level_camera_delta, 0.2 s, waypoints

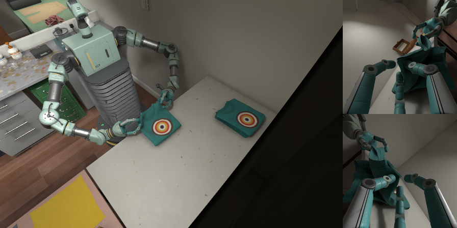R -241 827 601, 94 -22 27, 17 -37 -91, 23, tips 0 -20 147, 17 10 147, -17 10 147. L -108 824 728, -32 -21 -92, -90 38 22, 23, tips 0 19 147, 17 -9 147, -17 -10 147. Base. Camera 901, -4 78 62, 100 6 0

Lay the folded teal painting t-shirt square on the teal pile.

R500500500500500500507t500497500i503502500m497501501 L500500500500500500508t500504500i503498500m496498500 B500500500
